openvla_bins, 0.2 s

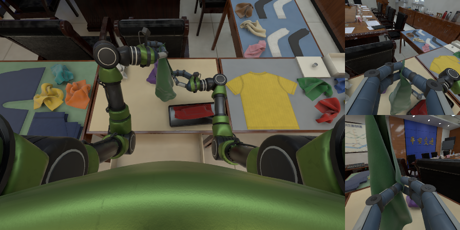R 12 -216 757, -87 -46 18, 50 -81 31, 0, tips 0 -6 147, 12 4 148, -12 4 148. L -47 -278 582, 44 -54 71, 87 47 -18, 0, tips 0 6 143, 12 -8 146, -12 -7 145. Base. Head 0 69. Camera 1638, 0 -36 -93

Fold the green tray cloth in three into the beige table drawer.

128 128 128 128 128 128 0 128 128 128 128 128 128 128 128 128 128 128 128 128 128 128 0 128 128 128 128 128 128 128 128 128 128 128 128 128 128
